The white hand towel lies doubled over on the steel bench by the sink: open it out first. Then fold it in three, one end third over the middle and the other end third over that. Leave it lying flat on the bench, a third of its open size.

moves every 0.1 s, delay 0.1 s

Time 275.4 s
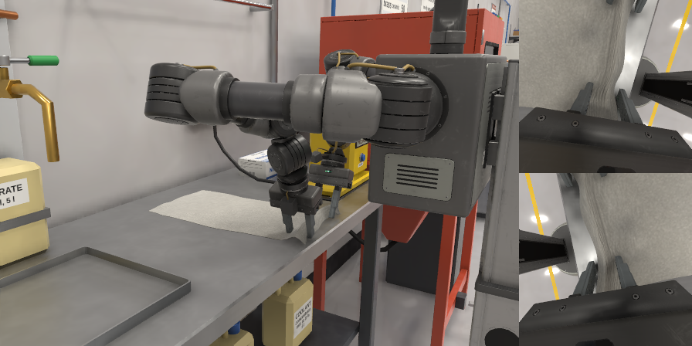C513 R542594540481594471413497549034e562500615 L525594509515594532587502452044e463509460

R503503495500500499490e493499494 L502503495499500499490
R503503496500500499490 L502503495499500499490
R503503496499500499490 L502503495499500499490
R503503497499500498492 L501504497499500500490
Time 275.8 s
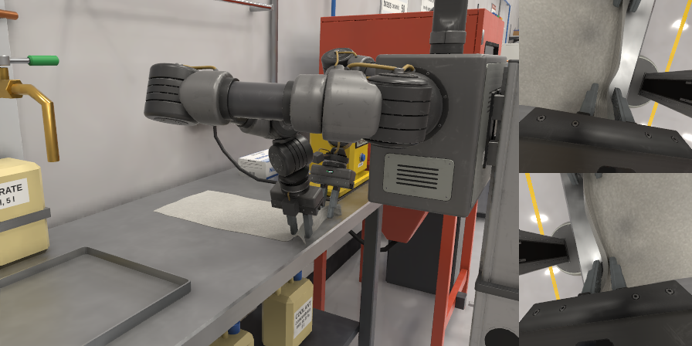C513 R543594538481594471413498549015e560499613 L525594507515594532587502452025e463509459

R503503499499500499492 L501504498499500500490
R502503500500500499500 L500504499498500500490
R501503500 L500504499498500499491
L500504499499500499492
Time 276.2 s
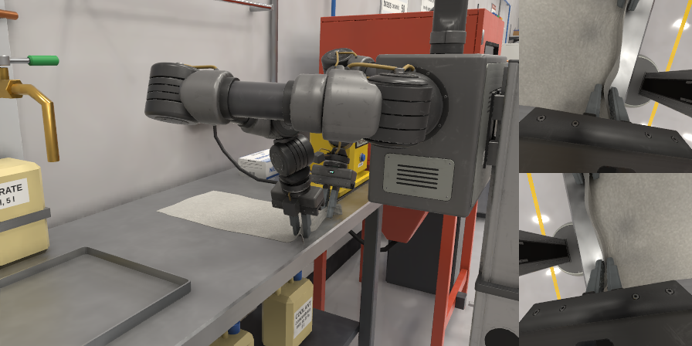C513 R543594538481594470413498549007e560500613 L526594507515594531587502452015e463509460

L500504499499500499492
L501504499499501499495
hold
L499504500500500500500
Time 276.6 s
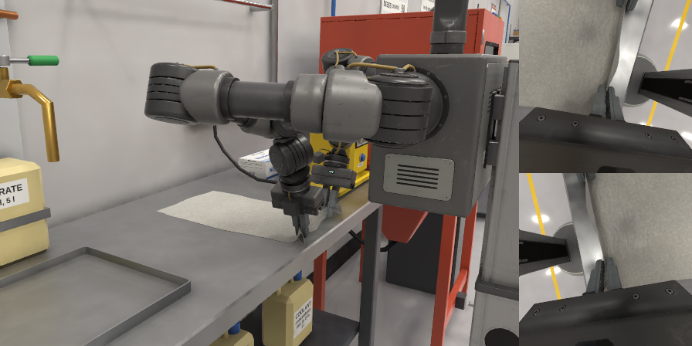C513 R543594538482594471413498549007e560500613 L526594507516594531587501451004e463509459

L499504500
hold
L499504500499500500490
hold
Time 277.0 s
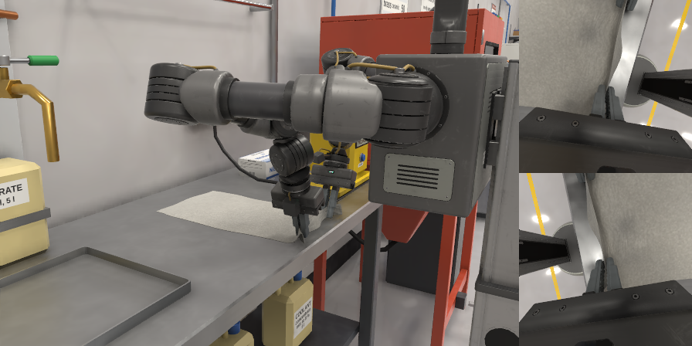C513 R543594538482594471413498549007e560500613 L526594507516594531587502451003e463509459

hold
R501501500 L499501500
R500496501 L498496500
R496484502500501499500 L495485503500501500500
R489472505499502499495 L489473507500502499500
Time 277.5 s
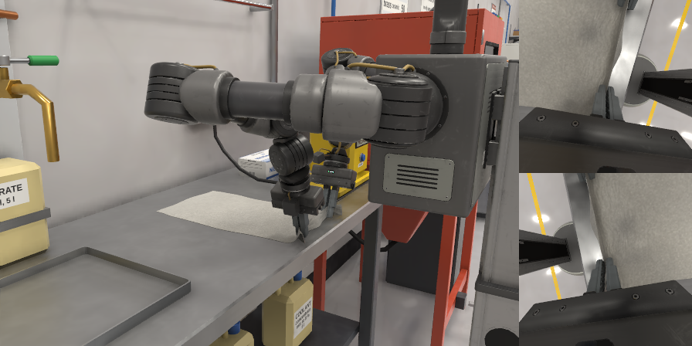C513 R543593538482594471413499549004e560499613 L526594507516594531587501451003e463508459

R480468510 L479468512499502499500
R470472516500501499500 L470471517e496473476
R460480521 L461480522500501500500e497484478
R454489524500501500500 L455489525e496493480
